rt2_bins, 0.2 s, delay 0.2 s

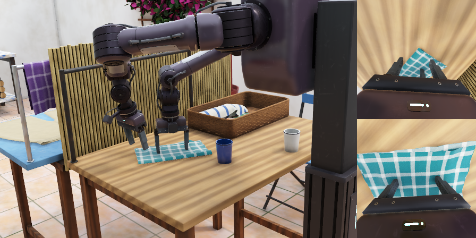R 532 45 13, 0 0 -100, -51 -86 0, 100. L 524 209 83, 0 -24 -97, 100 0 0, 70. Camera -588 998 583, 72 -63 -29, -67 -74 -5

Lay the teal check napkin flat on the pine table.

0 127 124 129 127 128 104 23 128 128 128 128 128 128 92
